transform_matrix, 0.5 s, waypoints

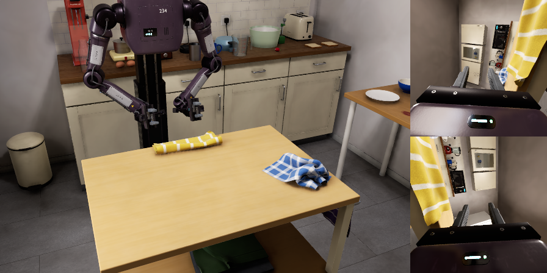R 388 -100 923, 92 9 37, -37 0 93, 45. L 389 114 923, 92 -9 37, 37 0 -93, 44. Base. Camera 1828 -440 1597, -82 33 -47, 38 93 0
right matrix: -0.079 -0.373 0.924 0.388 0.996 0.000 0.085 -0.100 -0.031 0.928 0.372 0.923; gripper: 0.045
left matrix: -0.081 0.373 0.924 0.389 -0.996 -0.004 -0.086 0.114 -0.029 -0.928 0.372 0.923; gripper: 0.044
base: 0.000 0.000 0.000

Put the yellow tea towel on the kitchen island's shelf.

right matrix: -0.078 -0.373 0.925 0.396 0.996 0.000 0.084 -0.100 -0.031 0.928 0.372 0.813
left matrix: -0.082 0.371 0.925 0.395 -0.996 -0.004 -0.086 0.114 -0.028 -0.928 0.370 0.813
